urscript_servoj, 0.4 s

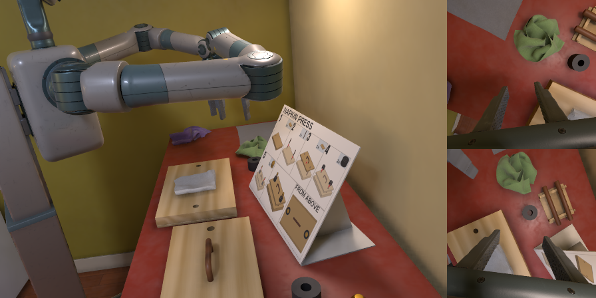R joints 84 38 -76 117 -96 96 -130, 561 -149 227, 12 7 -99, 46 -89 0, 87. L joints 101 20 -105 95 99 -78 74, 614 53 188, 0 0 -100, 3 -100 0, 53. Torso joints 749. Base. Camera -74 -1126 565, 47 80 -36, 83 -54 -14
servoj([1.4741, 0.6710, -1.3237, 2.0448, -1.6672, 1.6803, -2.2695]) # right
rq_move(82) # right
servoj([1.7553, 0.3529, -1.8279, 1.6530, 1.7284, -1.3700, 1.2949]) # left
rq_move(149) # left
set_torso([0.749])
set_base([0.000, 0.000, 0.0000])

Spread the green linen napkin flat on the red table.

servoj([1.4487, 0.7518, -1.3008, 2.1911, -1.7242, 1.6220, -2.2591]) # right
rq_move(66) # right
servoj([1.7251, 0.2366, -1.8466, 1.4556, 1.7529, -1.3543, 1.4912]) # left
rq_move(155) # left
set_torso([0.750])
set_base([0.000, 0.000, 0.0003])
